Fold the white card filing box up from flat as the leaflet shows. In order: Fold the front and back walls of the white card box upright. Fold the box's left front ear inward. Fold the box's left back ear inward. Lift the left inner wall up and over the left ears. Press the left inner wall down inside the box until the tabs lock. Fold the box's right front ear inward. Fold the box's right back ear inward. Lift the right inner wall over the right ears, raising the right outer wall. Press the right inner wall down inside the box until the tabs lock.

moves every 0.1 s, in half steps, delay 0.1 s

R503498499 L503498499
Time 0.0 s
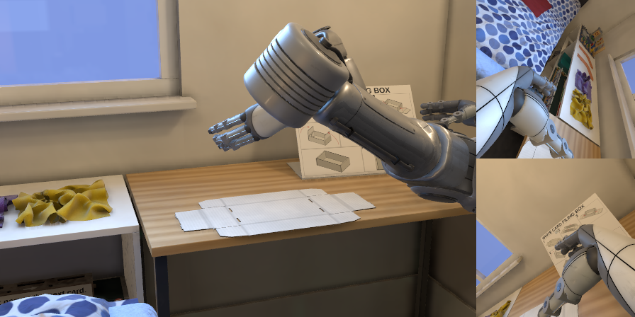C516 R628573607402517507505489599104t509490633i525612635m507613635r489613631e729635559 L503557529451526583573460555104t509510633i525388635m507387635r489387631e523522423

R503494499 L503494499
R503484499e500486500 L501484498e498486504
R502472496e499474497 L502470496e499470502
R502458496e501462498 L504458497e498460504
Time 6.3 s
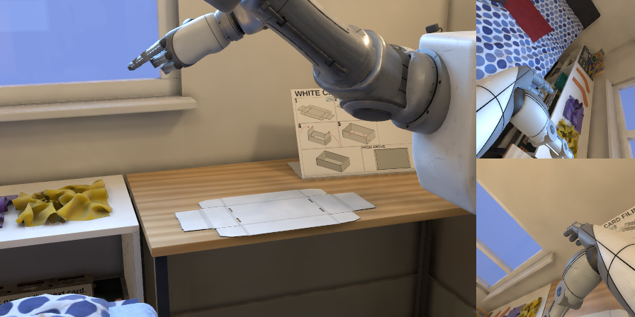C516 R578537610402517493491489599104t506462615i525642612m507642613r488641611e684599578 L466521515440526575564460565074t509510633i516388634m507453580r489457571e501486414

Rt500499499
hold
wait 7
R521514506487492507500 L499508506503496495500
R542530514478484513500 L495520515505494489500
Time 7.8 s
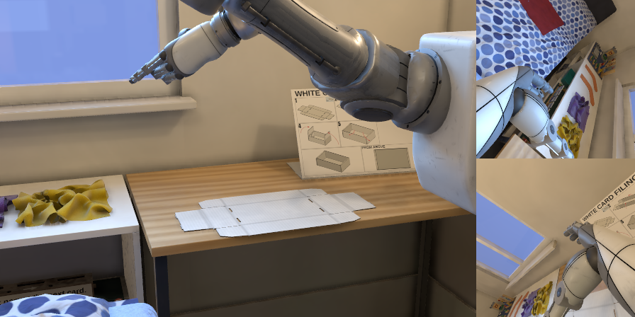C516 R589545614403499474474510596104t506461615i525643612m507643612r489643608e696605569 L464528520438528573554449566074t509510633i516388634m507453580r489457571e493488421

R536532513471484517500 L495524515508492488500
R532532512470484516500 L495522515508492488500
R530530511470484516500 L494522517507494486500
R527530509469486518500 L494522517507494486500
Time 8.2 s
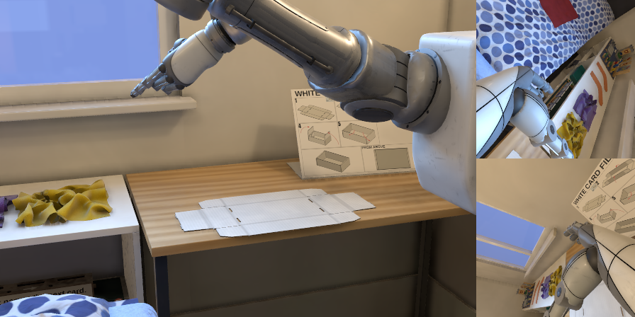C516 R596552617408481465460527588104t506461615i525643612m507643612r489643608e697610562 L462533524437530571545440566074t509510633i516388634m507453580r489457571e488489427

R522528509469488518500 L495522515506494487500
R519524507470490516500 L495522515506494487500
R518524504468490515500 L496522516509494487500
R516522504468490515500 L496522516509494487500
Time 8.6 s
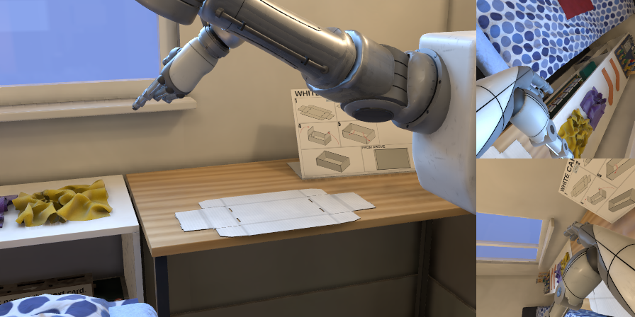C516 R600556618414464464451540577104t506461615i525643612m507643612r489643608e695614557 L460538527436533570537433565074t509510633i516388634m507453580r489457571e485491430

R514520503468492515500 L496522513507494486500
R512520504468492515500 L496522513507494486500
R511518501468492515500 L496520513506494487500
R509518500466494514500 L496520513506494487500
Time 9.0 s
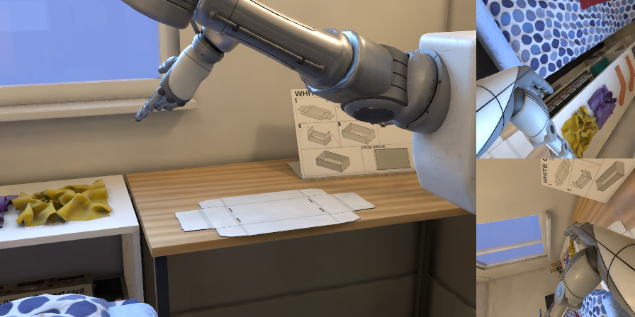C516 R603560620422446470441551562104t506461615i525643612m507643612r489643608e692618552 L459543531437535569526426562074t509510633i516388634m507453580r489457571e482492434

R506516501466496514500 L496522513509494487500
R507514499466496514500 L497522514509494487500
R505514498466494514500 L497520514507494486500
R504512497466494514500 L497520514507496486500
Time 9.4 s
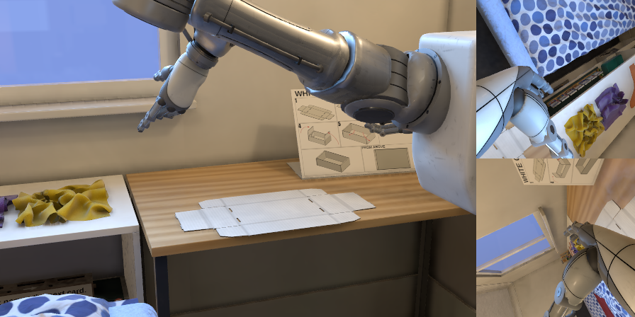C516 R605563620429432483433558546104t506461615i525643612m507643612r489643608e690621546 L457549534437538568516421559074t509510633i516388634m507453580r489457571e480494437

R504512497465496512500 L496520513509496487500
R504510497465496512500e487512476 L496520512509494487500
R502508496467496513500e487512478 L499520511507494486500
R502510496467496513500 L498520513507496486500
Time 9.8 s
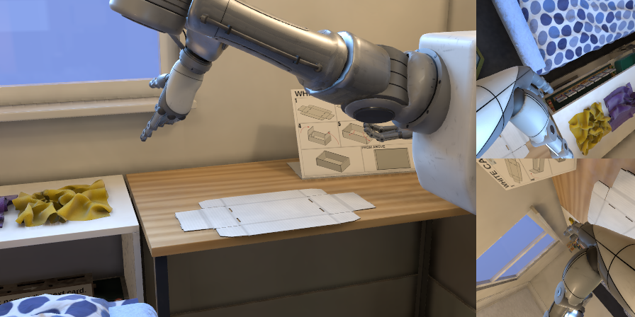C516 R605566621437422502425561525104t506461615i525643612m507643612r489643608e688624540 L456555538438541567503416554074t509510633i516388634m507453580r489457571e478495439

R501508498465496512500 L497518514508496488500
R500506496463496511500 L499518511509496487500
R500506496463496511500 L497520510507496486500
R500506496465496512500 L497518510507494486500
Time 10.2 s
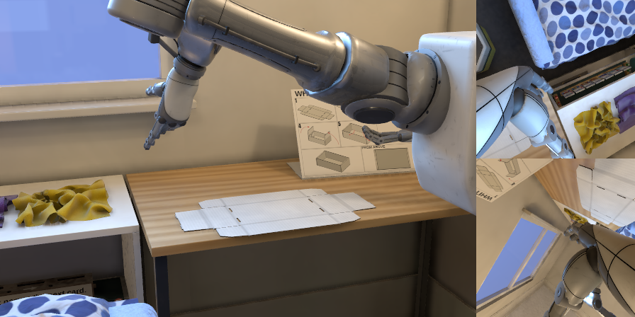C516 R605568621443420520420560508104t506461615i525643612m507643612r489643608e688625537 L455559540440543568494413549074t509510633i516388634m507453580r489457571e477496440

R498506495466496510500 L499518511509494487500
R498506495464496509500 L501520512509496487500
R500504496464496509500 L501520512507496486500
R498502495464496509500 L499518511507496486500
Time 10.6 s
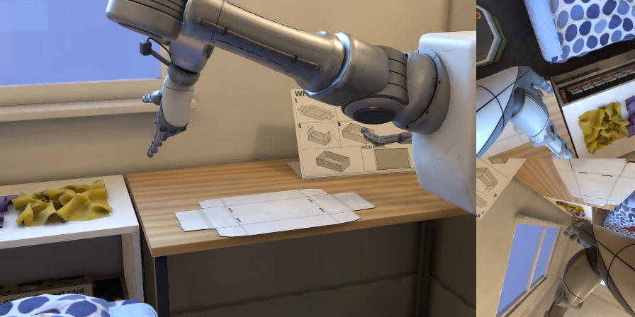C516 R604569621448424540416553490104t506461615i525643612m507643612r489643608e690626534 L454564543442545568482412544074t509510633i516388634m507453580r489457571e476497442

R497502496464496509500 L500518509509496487500
R497502496465496507500 L500518509509496487500
R498500495465496507500 L502518510507496486500
R498500495465496507500 L502518510507496486500
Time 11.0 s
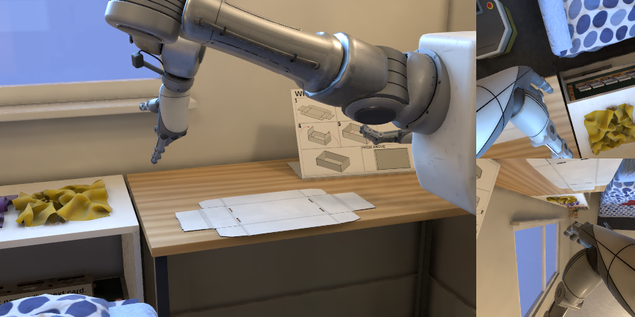C516 R603571621451436559413541473104t506461615i525643612m507643612r489643608e696625534 L454569546445548568470412537074t509510633i516388634m507453580r489457571e475499443

R497500496465496507500 L502518510509496487500
R496500496465494507500 L503518508508494488500
R496498496462494508500e531480527 L503518508508494488500
R497500496463494506500 L503516508509496487500
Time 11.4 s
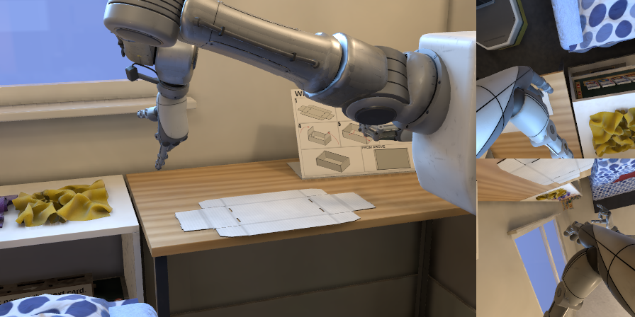C516 R602571621452449571412529462104t506461615i525643612m507643612r489643608e701622537 L454573548447549569461413531074t509510633i516388634m507453580r489457571e475499444

R496498496465494507500 L503516508507496486500
R497498496463494506500 L503516508507494486500
R496498498463492506500 L503516508509494487500
R496498498463492506500 L504516509509496487500
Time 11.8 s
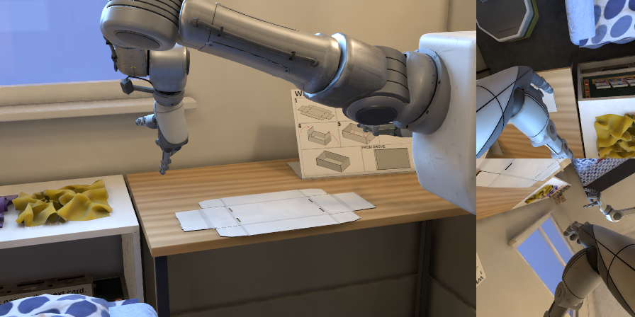C516 R601572621451468581413513452104t506461615i525643612m507643612r489643608e710616545 L454577550449550570451416525074t509510633i516388634m507453580r489457571e474501445

R495496497464492505500 L505516507509496487500
R495498497464492505500 L505516507507494486500
R490502497464494505500 L505516507507494486500
R481506497464496505500 L505514507508494488500
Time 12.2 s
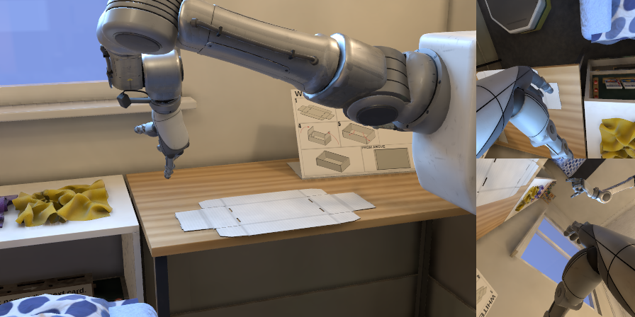C516 R599573621448489584415495447104t506461615i525643612m507643612r489643608e720603556 L455581553452552571441421517074t509510633i516388634m507453580r489457571e473502446

R476512499470500503500e533360604 L504510504507494490500
R479518503476504499500e515364597 L504508504504496491500
R481524506478506496500i500499500m500500501e491408567 L504508504504498491500
R469528505473508496500 L507510504507496490500
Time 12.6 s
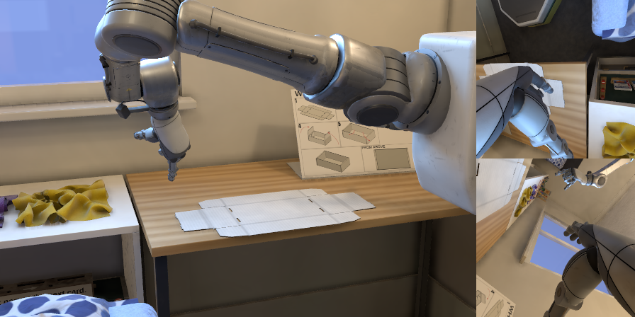C516 R594577622449506586415483451104t506461615i525642612m507643612r489643608e726577576 L455584554453552571435425512074t509510633i516388634m507453580r489457571e472503447

R458532504467508495500 L509512504508494488500
R448536501465510494500 L508514506507494486500
R442536500463510493500m500499500r500499501 L507514508507494486500
R433538496464512491500 L510514507506492487500
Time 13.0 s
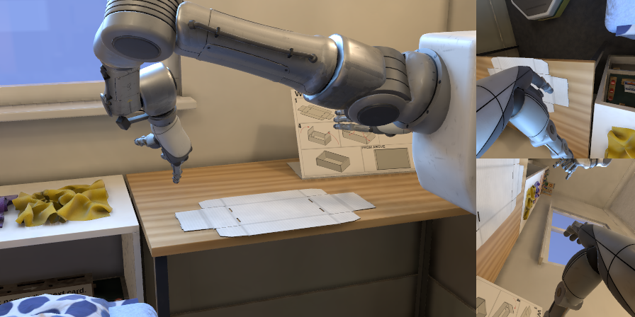C516 R583587624457532584410475464104t506461615i525642612m507642613r489643609e713565590 L456588556455553572426433504074t509510633i516388634m507453580r489457571e471505448

R429538489465512489500e406472549 L511512505508492488500
R428540484466512488500e403474543 L511512505508492488500
R425540481468514488500e398484534 L511512505506492487500
R423542475468514488500e393488527 L512510508507492486500
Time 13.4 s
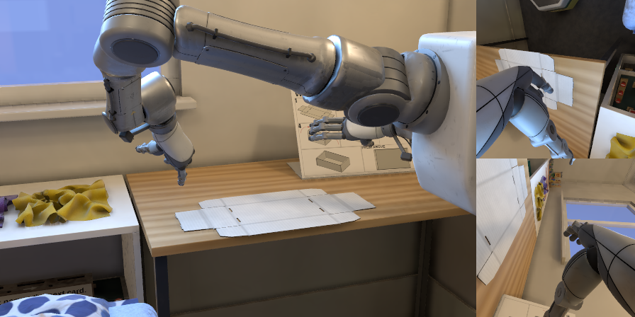C516 R570596622468553579406476478104t506461615i525642612m507642613r489642609e698561597 L458591557455554571421439497074t509510633i516388634m507453580r489457571e471506448

R425546472468514488500i500500501m500499501 L512510508507494486500
R427548471468516488500t500502502 L513510506506492487500
R430548470467516490500t500501500 L513510506506492487500
R433550469467516490500i500499500 L514510507506492487500
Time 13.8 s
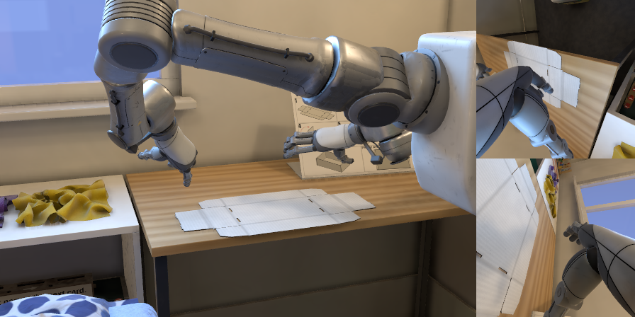C516 R553609616484575565402482497104t506462615i525642613m507641614r489642609e671560601 L460594560457556571415449489074t509510633i516388634m507453580r489457571e470508450

R435550470469516491500i500499500r500499501e404508490 L515510505504490487500
R437552469469518491500t500499499 L516510508504490488500
R441552471469518491500i500500501 L516508508505492489500
R446550473472516493500 L516508508506492487500
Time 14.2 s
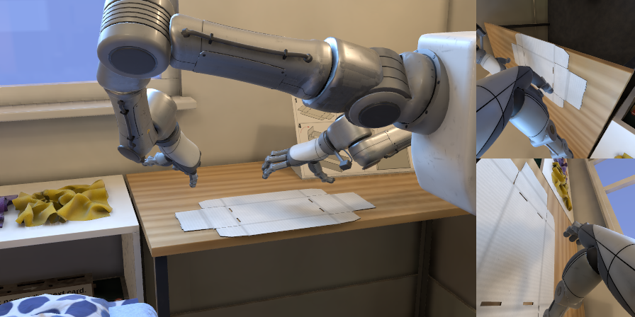C516 R541620610497587549401490512104t506463616i525641613m507641614r489641610e656562599 L463597561457557570412456482074t509510633i516388634m507453580r489457571e469510450

R454544475476514495500 L514508507504490487500
R473526482484508496500 L513504504502492492500
R491508491
R501498498499500502500
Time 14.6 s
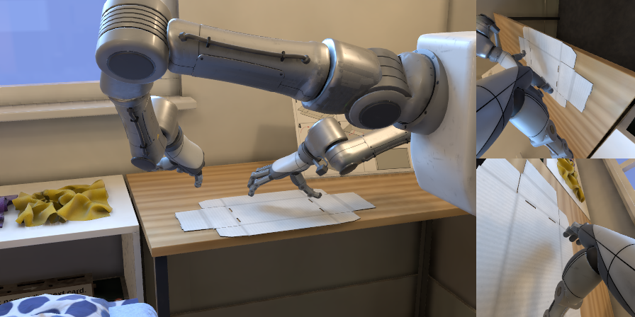C516 R533629606505594535402498521104t506462616i525641614m507641614r489641610e642565595 L465599563458559569410464476074t509510633i516388634m507453580r489457571e469511451

hold
hold
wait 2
R503496499 L504496497
hold
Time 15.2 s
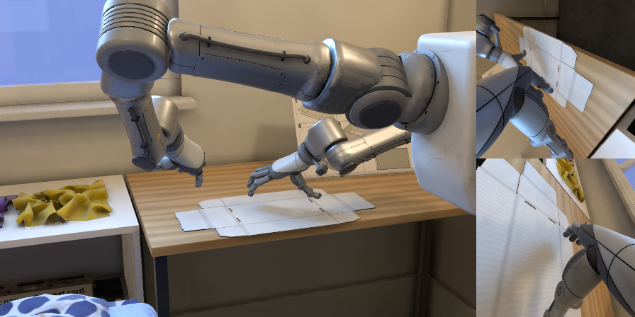C516 R533629606505594535402497521104t506462616i525641614m507641614r489641610e642566595 L465598563458559569410464476074t509510633i516388634m507453580r489457571e469511451

hold
hold
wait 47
R504516496
R506536492
